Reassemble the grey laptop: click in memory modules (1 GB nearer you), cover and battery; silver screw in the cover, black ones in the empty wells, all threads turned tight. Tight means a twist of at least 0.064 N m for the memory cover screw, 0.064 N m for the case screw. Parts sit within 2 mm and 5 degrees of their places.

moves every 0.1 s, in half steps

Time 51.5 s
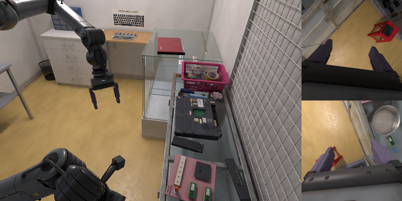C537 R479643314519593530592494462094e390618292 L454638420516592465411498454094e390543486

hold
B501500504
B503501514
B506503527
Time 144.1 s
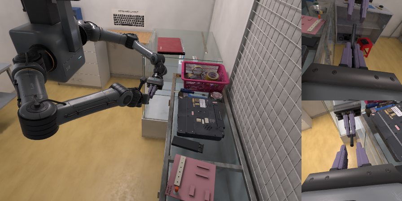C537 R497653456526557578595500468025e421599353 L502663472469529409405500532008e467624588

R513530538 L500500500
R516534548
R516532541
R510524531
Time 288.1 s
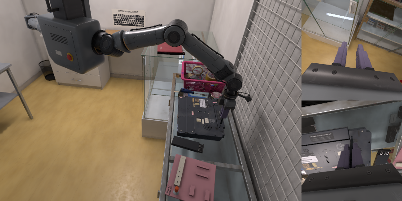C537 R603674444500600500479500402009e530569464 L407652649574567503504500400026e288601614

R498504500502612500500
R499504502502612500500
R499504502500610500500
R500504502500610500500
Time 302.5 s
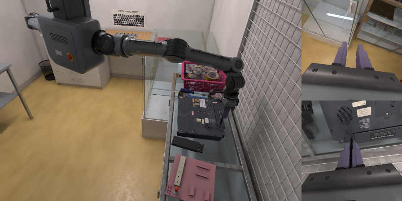C537 R604674444500600499523500597009e531586455 L407652649574567503505500400026e288601614

R498504499502610500500
R498504500502610500500
R498504500500604502500
R498504500500564502500
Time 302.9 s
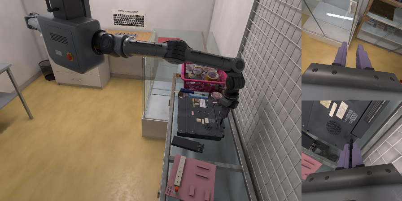C537 R604674444500600500584500554009e531588456 L407652649574567503505500400026e288601614

R498504500500522500500
hold
hold
R498500500
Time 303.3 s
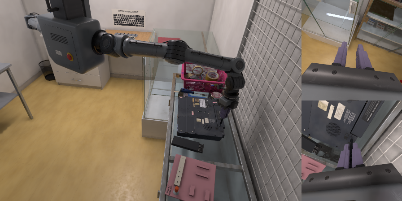C537 R603674444500600500586500551009e531588456 L407652649574567503505500400026e288601614

R498496500500494500500
R500494500500458500500
R502496500500418500500
R500500502500402500500
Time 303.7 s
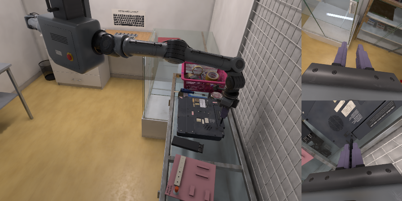C537 R604673443500600500566500575009e531587455 L407652649574567503505500400026e288601614

R500500502500400500500
R500500500500398500500
R500498500500398500500
R500500502500398500500
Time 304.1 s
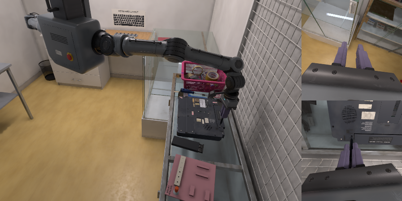C537 R603673444500600500493500600009e531585455 L407652649574567503504500400026e288601614

R500500502500398500500
R500500500500400500500
R500498500500400500500e497472503
R498500500498398500500
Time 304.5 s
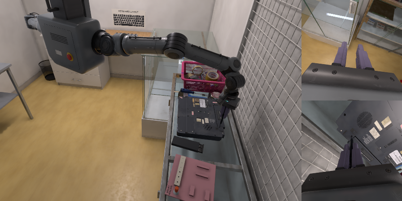C537 R603673444500600500419500558009e530581455 L407652649574567503504500400026e288600614

R500500500500398500500
R500500500500400500500
R500500500500400498500
R500500500500400500500
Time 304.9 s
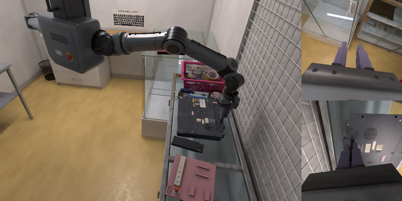C537 R603674444500600500400500494009e529575457 L407652649574567503505500400026e288600614

R498500500500400500500
R500500500500400500500
R500498500500400500500
R500500498500400500500
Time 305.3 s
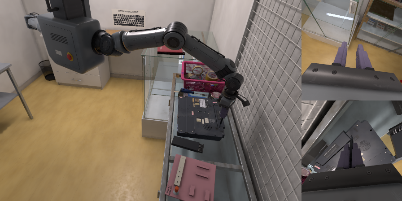C537 R603673444500600500441500419009e530571460 L407652649574567503505500400026e288600614

R500500500502398500500
R500500500502398500500
R502498500500400498500
R500500498500400500500
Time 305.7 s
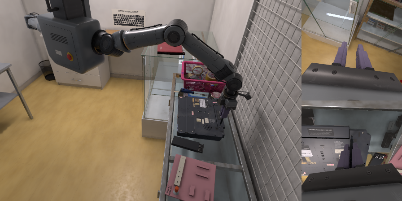C537 R603673444500600500516500401009e530568464 L407652649574567503505500400026e288600614

R500500498500400500500
R501500498500400500500
R502500500500400500500
R500500500500400500500
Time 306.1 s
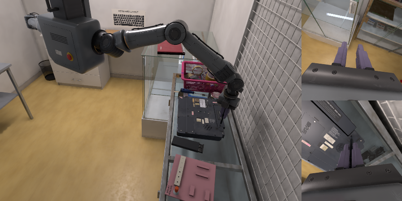C537 R603674443500600500581500441009e532569468 L407652649574567503505500400026e288600614

R500500500500400500500
R502500500500400500500
R502500501502406500500
R500504500502442500500
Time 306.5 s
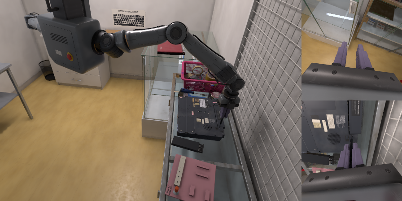C537 R603674443500600500600500508009e533571471 L407652649574567503505500400026e288600614

R498508500500488500500
R499506502500544500500
R499504502500590500500
R498504500500608500500
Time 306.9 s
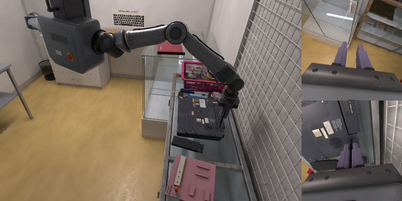C537 R603674444500600500595500468009e533571470 L407652649574567503504500400026e288600614

R498504500500610500500
R496504501502612500500
R496504501502612500500
R499504502500612500500
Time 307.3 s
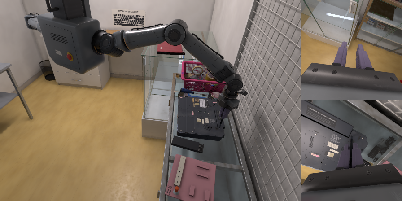C537 R603674444500600500540500408009e531569466 L407652649574567503504500400026e288600614

R499504502500612502500e495504487
R499504502502612500500
R496504501500612500500
R499504502500610500500
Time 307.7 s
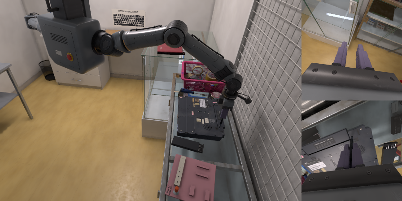C537 R603674444500600500458500409009e530569462 L407652649574567503505500400026e288601614

R499504502502610500500
R499504502502612500500
R499504502502612501500
R499504502502612501500
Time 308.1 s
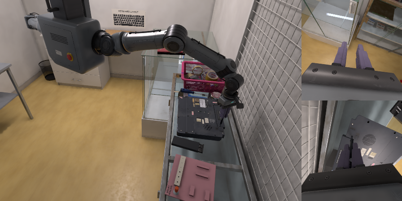C537 R603674444500600500404500470009e529573458 L407652649574567503504500400026e288601614

R498504500500612502500
R498504500500610500500
R498504500500610500500
R498504500502612500500
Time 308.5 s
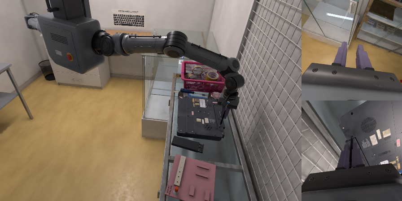C537 R603674444500600499409501542009e530579455 L407652649574567503505500400026e288601614

R498504500502612501500
R499504502502610501500
R498504500500610500500
R498504500500612500500
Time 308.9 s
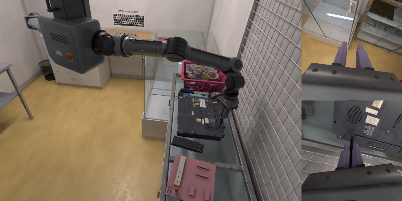C537 R604674444500600499470501595009e530584455 L407652649574567503505500400026e288601614

R498504500502612500500
R498504500502610500500
R498504500502610500500
R498504500502612500500
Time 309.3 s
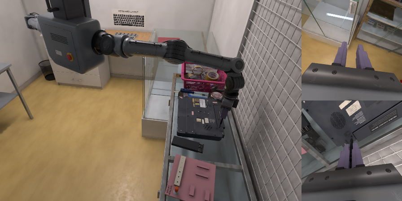C537 R604674444501600500560500580009e531588455 L407652649574567503504500400026e288601614

R498504500502604501500
R496504501500564502500
R497504503500522500500
hold
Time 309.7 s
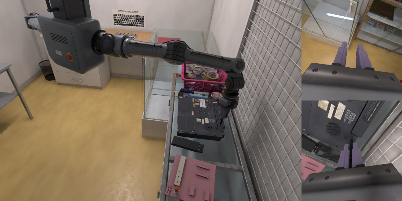C537 R603674443500600499586500552009e531589455 L407652649574567503505500400026e288601614

hold
R498500500
R500496500500494502500
R500494500500456502500
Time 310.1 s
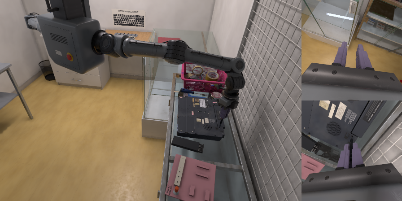C537 R603674443500600500582500558009e531588456 L407652649574567503505500400026e288601614

R500496502500414500500
R500500502500396500500
R500500502500392500500
R500498502500392500500
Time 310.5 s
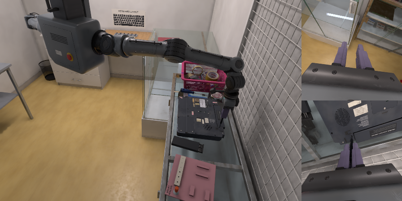C537 R604674444500600500526500596009e531586456 L407652649574567503505500400026e288601614

R500500500500392500500
R498502500500392500500
R500500502500392500500
R500498500500392500500
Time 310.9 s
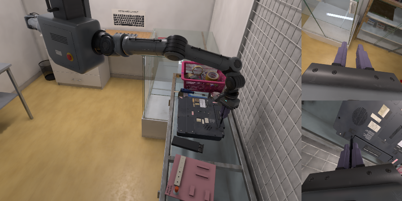C537 R603674444500600500438500578009e530583455 L407652649574567503505500400026e288601614

R500500500500392500500
R500500500500392500500
R498500500500392500500e495468505
R500498500500392500500
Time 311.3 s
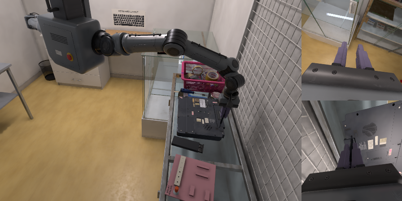C537 R603674444500600500400500506009e530577456 L407652649574567503505500400026e288601614

R500500500500392500500
R500500500500394500500
R500500500500394498500
R500500500500392500500
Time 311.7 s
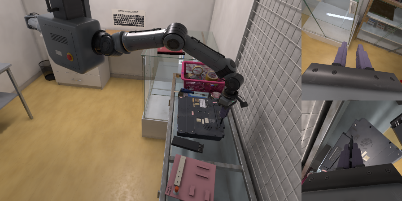C537 R603674444500600500428500430009e529572459 L407652649574567503504500400026e288601614

R500500498500392500500
R500500498502392500500
R500500500502392500500
R500500500500392500500
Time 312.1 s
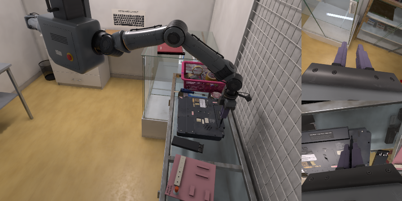C537 R603674444500600500504500400009e530569463 L407652649574567503505500400026e288601614

R500498500500392500500
R500500500500394500500
R501500498500394500500
R502500500502392500500
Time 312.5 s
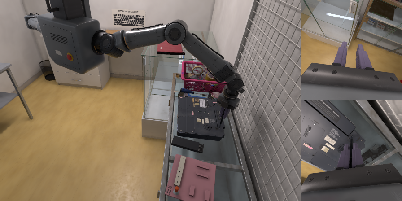C537 R603674443500600500569500428009e531569468 L407652649574567503505500400026e288601614

R500500500502392500500
R500500500500392500500
R502500501500400500500
R500504502500440500500
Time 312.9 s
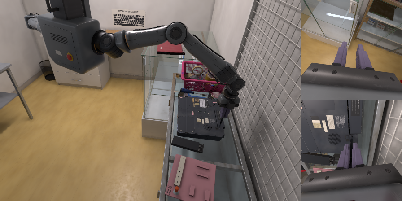C537 R603674444500600500600500506009e533571471 L407652649574567503505500400026e288601614

R498506500500488500500
R498504500500544500500
R498504500500588500500
R498504500500606500500
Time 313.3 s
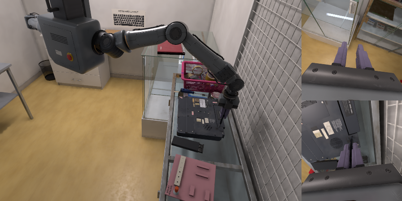C537 R603674444500600500594500466009e533571470 L407652649574567503504500400026e288601614

R498504500500610500500
R498504500500610500500
R498504500502610500500
R498504500502610500500
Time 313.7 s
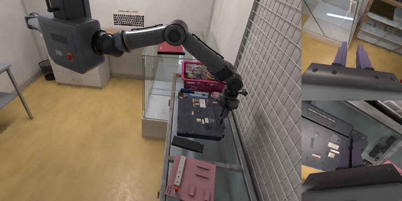C537 R603674444500600500537500407009e531569466 L407652649574567503504500400026e288601614

R498504500500610500500
R498504500500610500500
R496504501500610500500
R499504502500610500500e499510486
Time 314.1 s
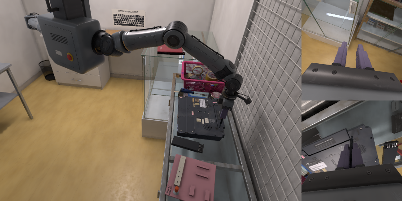C537 R603674444501600500456500410009e530570461 L407652649574567503504500400026e288601614

R499504502500610502500
R498504500500610502500
R498504500500608500500
R498504500502610500500
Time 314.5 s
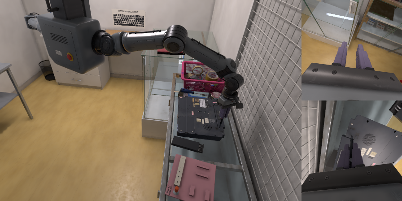C537 R603674444500600500404500472009e529574458 L407652649574567503504500400026e288601614

R500504500502610500500
R500504500500610500500
R500504500500610500500
R500504500502610500500
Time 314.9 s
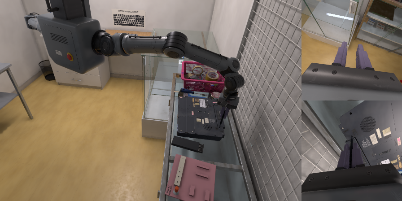C537 R603674444500600500416501554009e530580455 L407652649574567503505500400026e288601614

R498504500502608501500
R498504500500608502500
R498504500500610500500
R498504499500610500500
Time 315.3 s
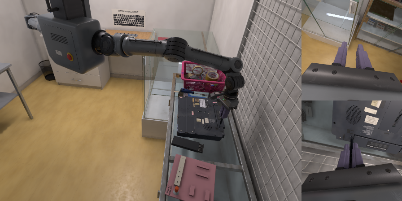C537 R603674444500600499483501599009e530585455 L407652649574567503504500400026e288601614

R498504499502608500500
R498504499502608500500
R498504499500610500500
R498504499500610502500
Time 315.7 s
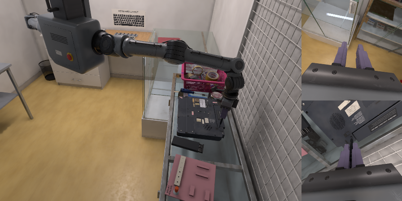C537 R603674444500600500553500585009e531588455 L407652649574567503505500400026e288601614

R498504499500602502500
R498504500500562500500
R498504500500520500500
hold
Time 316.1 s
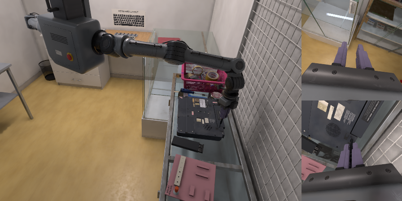C537 R603674444500600500587500550009e531589455 L407652649574567503504500400026e288601614

hold
hold
R498500499
R500496498500494500500
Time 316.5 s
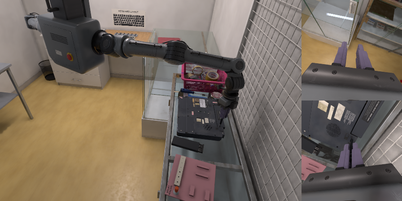C537 R603674444500600500587500550009e531589455 L407652649574567503505500400026e288601614

R502494500500464500500
R502496500500432500500
R500500502500420500500
R500500500500418500500
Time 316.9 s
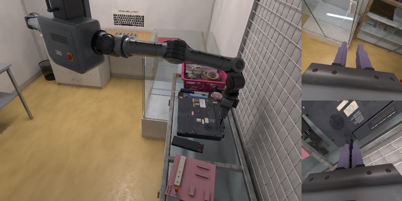C537 R603674444500600500552500586009e531588455 L407652649574567503505500400026e288601614

R500500500500418500500
R502500501500418500500
R500500502500420500500
R500500500500424500500
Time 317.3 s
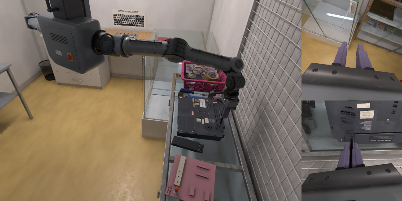C537 R603674444500600500492500600009e531585456 L407652649574567503505500400026e288601614

R498504500500454500500
R496508501500490500500
R498506500500532500500
R498506500500566500500
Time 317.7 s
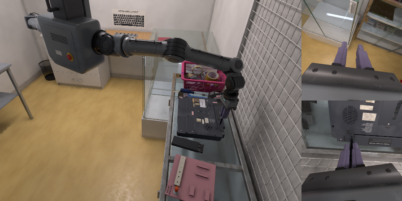C537 R603674444500600500489500599009e531585455 L407652649574567503504500400026e288601614

R498506500500580500500
R498506499500584500500
R498506499500584500500
R498506499500584500500
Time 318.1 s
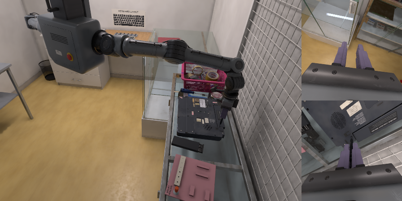C537 R603674444500600500555500584009e531588455 L407652649574567503505500400026e288601614

R498506499500584500500
R496506499500578500500
R496506499500550500500
hold
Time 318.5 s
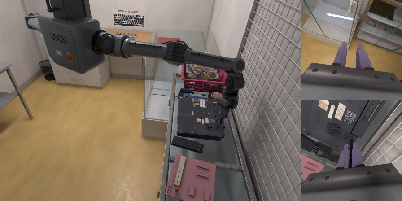C537 R603674444500600500586500552009e531589455 L407652649574567503504500400026e288601614

hold
hold
R498502500
R500500500
R500496500
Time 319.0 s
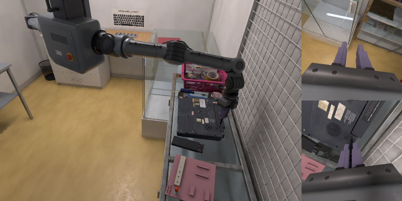C537 R603674444500600500586500551009e531589455 L407652649574567503504500400026e288601614

R502494500500494500500
R502494500500456500500
R500496500500414500500
R500498500500394500500
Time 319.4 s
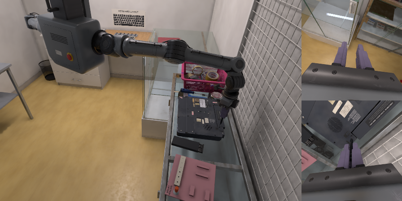C537 R603673444500600500564500577009e531588455 L407652649574567503504500400026e288601614

R500498500500392500500
R500498502500392500500
R500496500500400500500
R494490491498434500500
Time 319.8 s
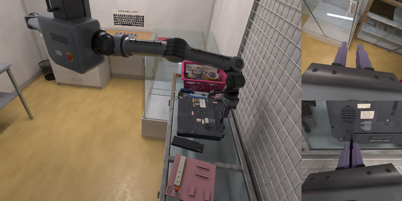C537 R603673444500600500488500599009e531585455 L407652649574567503505500400026e288601614

R486486483500472500500
R481486482500488500500e484498469
R479486482500492500500
R481484482500492500500
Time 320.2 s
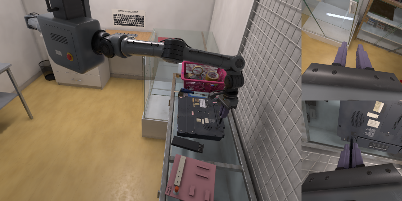C537 R600670440500600500473500596009e527584449 L407652649574567503504500400026e288600614

R481486480500490500500
R470490468500484500500e471460466
R459496457500480502500e465448465
R451500450500478502500
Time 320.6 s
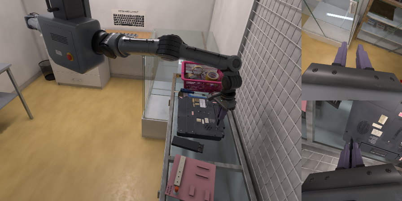C537 R593668433500600500461500592009e521577441 L407652649574567503504500400026e288601614

R443500442500472500500
R431500430500466500500
R426500423500464500500
R426500423500464500500
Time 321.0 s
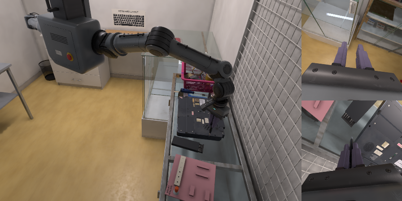C537 R579668418500600500440500580009e510567432 L407652649574567503504500400026e288601614

R426500423500462500500
R428500423500462500500
R428498425500464500500
R428498425498464500500
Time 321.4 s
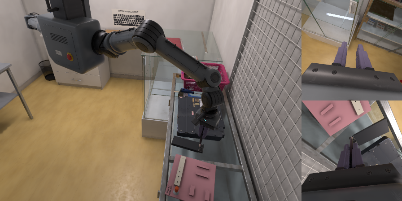C537 R563668401500600500420500559009e499560426 L407652649574567503504500400026e288601614

R431502428498466500500
R437508435500468502500
R448512447500474500500
R461514458500480500500
